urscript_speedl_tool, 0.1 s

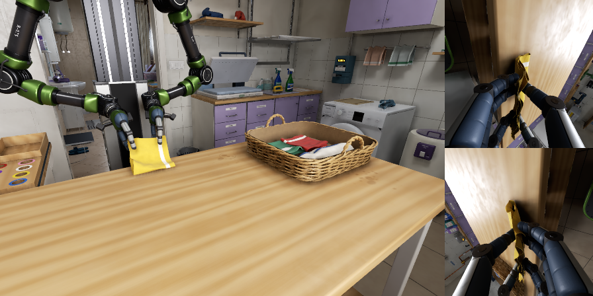R -335 306 804, 49 76 -44, -40 64 65, 0, tips 0 -8 147, 12 6 148, -12 6 148. L -249 305 857, 20 76 -62, 40 -64 -65, 0, tips 0 7 147, 12 -8 148, -12 -9 148. Base. Camera 1263, 0 36 93, 100 0 0

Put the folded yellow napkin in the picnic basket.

speedl(in_tool([-0.006, -0.111, -0.036, -0.35, 0.02, 0.05]), a=5) # right
rq_move(255) # right
set_thumb([0.000, 0.000, 0.000]) # right
set_index([0.000, 0.000, 0.000]) # right
set_middle([0.000, 0.000, 0.000]) # right
speedl(in_tool([-0.007, 0.114, -0.037, 0.41, 0.04, -0.04]), a=5) # left
rq_move(255) # left
set_thumb([0.000, 0.000, 0.000]) # left
set_index([0.000, 0.000, 0.000]) # left
set_middle([0.000, 0.000, 0.000]) # left
set_base([0.000, 0.000, 0.00])
